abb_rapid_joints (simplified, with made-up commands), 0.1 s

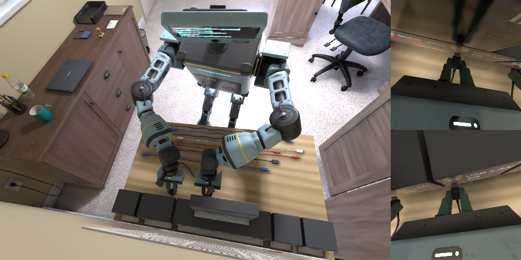R joints 120 6 -107 60 -104 55 -130, 709 -18 62, 48 10 -87, 22 -98 1, 19. L joints 128 21 -117 82 -110 61 -97, 672 141 63, 49 10 -87, 21 -98 0, 19. Torso joints 382. Base. Camera 812 218 932, -44 -25 -86, -37 93 -8
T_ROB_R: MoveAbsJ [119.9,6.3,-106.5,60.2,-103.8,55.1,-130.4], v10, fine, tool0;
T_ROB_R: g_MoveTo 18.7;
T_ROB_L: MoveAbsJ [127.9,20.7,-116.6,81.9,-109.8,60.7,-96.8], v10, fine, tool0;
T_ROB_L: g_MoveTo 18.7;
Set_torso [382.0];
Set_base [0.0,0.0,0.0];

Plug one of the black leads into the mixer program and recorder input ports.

T_ROB_R: MoveAbsJ [119.3,5.0,-106.1,56.8,-103.0,54.9,-132.6], v150, fine, tool0;
T_ROB_R: g_MoveTo 0.0;
T_ROB_L: MoveAbsJ [127.4,20.2,-116.4,79.9,-109.3,60.2,-98.3], v80, fine, tool0;
T_ROB_L: g_MoveTo 0.0;
